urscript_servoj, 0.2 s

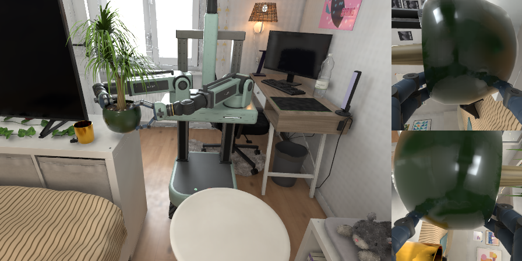R joints 72 86 34 81 -105 -101, 389 -471 893, 83 54 -14, 6 15 99, 86, tips 0 -60 146, 12 44 148, -12 42 148. L joints -38 86 7 83 -41 -90, 432 -333 894, 19 -97 -13, 2 14 -99, 87, tips 0 66 144, 12 -39 147, -12 -38 147. Torso joints 447. Camera 1327 -18 1293, -89 -3 -46, -5 100 3
servoj([1.2633, 1.5069, 0.034, 1.4088, -1.8317, -1.7713]) # right
rq_move(82) # right
set_thumb([0.000, -0.060, 0.146]) # right
set_index([0.012, 0.044, 0.148]) # right
set_middle([-0.012, 0.042, 0.148]) # right
servoj([-0.6672, 1.4984, 0.007, 1.4563, -0.7078, -1.5723]) # left
rq_move(79) # left
set_thumb([0.000, 0.066, 0.144]) # left
set_index([0.012, -0.039, 0.147]) # left
set_middle([-0.012, -0.038, 0.147]) # left
set_torso([0.447])

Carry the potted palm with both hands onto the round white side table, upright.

servoj([1.0902, 1.4911, 0.014, 1.4511, -1.7241, -1.7494]) # right
rq_move(111) # right
set_thumb([0.000, -0.029, 0.146]) # right
set_index([0.012, 0.031, 0.148]) # right
set_middle([-0.012, 0.030, 0.147]) # right
servoj([-0.5406, 1.4935, 0.008, 1.4870, -0.7905, -1.5985]) # left
rq_move(110) # left
set_thumb([0.000, 0.038, 0.146]) # left
set_index([0.012, -0.028, 0.146]) # left
set_middle([-0.012, -0.027, 0.146]) # left
